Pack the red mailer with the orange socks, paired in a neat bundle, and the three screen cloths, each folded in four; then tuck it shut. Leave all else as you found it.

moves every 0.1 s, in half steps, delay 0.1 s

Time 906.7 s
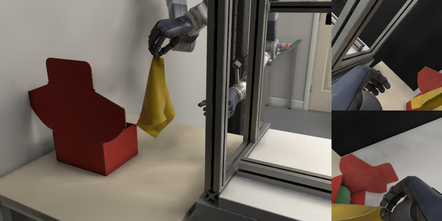C520 R493548517446580525429472436000t515542622i521556625m505556625r487552622l472554609e516548588 L532596521404522481480500598045t515483624i521423625m504423626r487422622l473420610e611564622

R497500506518488504500 L500500504500504500500
R496500505518490504500 L500500504500504500500
R497500504511494503500
hold
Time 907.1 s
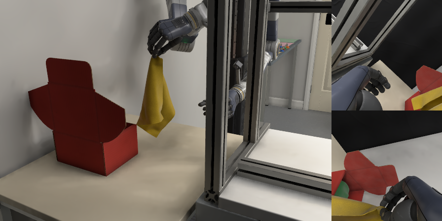C520 R492548518441575531435479427000t515542622i521556625m505556625r487552622l472554609e515547588 L532596521404521483483500599045t515483624i521423625m504423626r487422622l473420610e612564621

R500498504500500500500
hold
hold
hold
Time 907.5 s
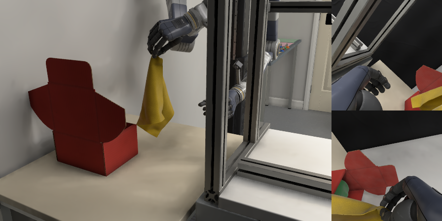C520 R492548518441575531435479427000t515542622i521556625m505556625r487552622l472554609e515548588 L532596521404521483483500599045t515483624i521423625m504423626r487422622l473420610e612564621

hold
hold
hold
hold
